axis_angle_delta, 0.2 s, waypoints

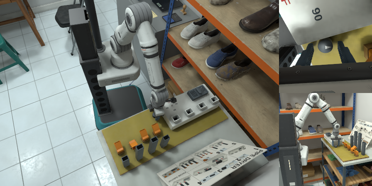R 167 -443 37, 0 1 -100, 0 -100 -1, 54. Base. Camera -71 -888 1044, 15 51 -84, 97 -26 2

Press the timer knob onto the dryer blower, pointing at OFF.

position: 0.0 0.0 -0.4; rotation: -0.92 -0.39 0.10 0.1
base: 0.0 0.0 0.0
